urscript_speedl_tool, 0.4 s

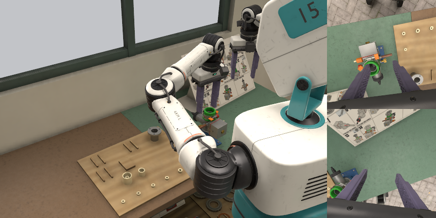R 335 665 1265, 0 100 0, 100 0 8, 74. L 169 711 1093, 0 100 2, -83 1 -56, 59. Base. Camera 914, 0 55 83, 100 -1 0

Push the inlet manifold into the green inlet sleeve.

speedl(in_tool([0.000, 0.000, 0.000, 0.00, 0.00, 0.00]), a=5) # right
rq_move(107) # right
speedl(in_tool([-0.155, 0.176, 0.025, 0.02, -0.07, 0.37]), a=5) # left
rq_move(111) # left
set_base([0.000, 0.000, 0.000])
